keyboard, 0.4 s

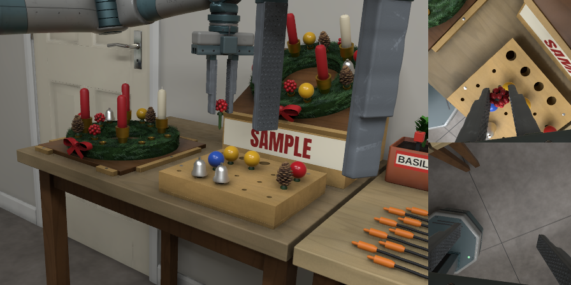R 81 90 361, 0 100 0, 38 0 -92, 128. L 22 188 982, 0 100 -1, 94 0 34, 30. Base. Camera 358, 1 26 96, 100 -4 0

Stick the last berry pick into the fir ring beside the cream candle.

L> a33 r17 w91 q3 x30
